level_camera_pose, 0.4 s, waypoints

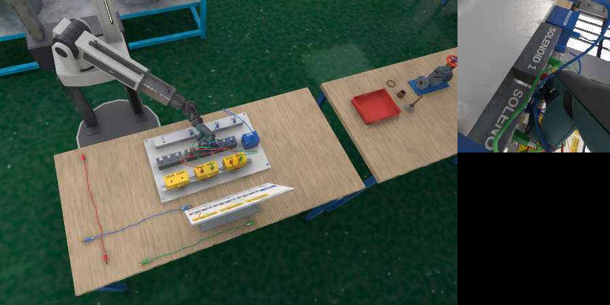R 9 1405 688, -8 41 -91, 100 5 -6, 0, tips 14 35 106, 19 57 104, 7 32 70, -8 29 64, -17 31 57. Base. Camera 2276, 8 90 43, 100 -9 0
R502851422492541409600505494000t500500500i500500500m500500500r500500500l500500500 B500500500

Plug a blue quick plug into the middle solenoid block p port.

R502850422492541409600505494000t506520485i504482487l501500502
